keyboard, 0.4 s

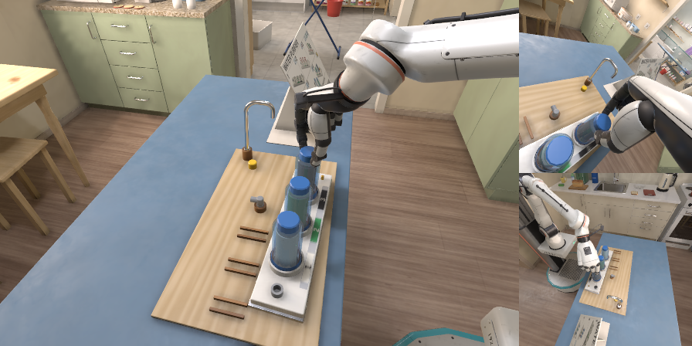R 104 426 553, -2 100 0, -30 -1 95, 21, tips 20 37 176, 22 95 178, 9 64 89, -14 61 80, -31 59 72. Base. Camera 606, -1 66 75, 100 2 0

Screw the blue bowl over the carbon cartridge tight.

> e38 x15
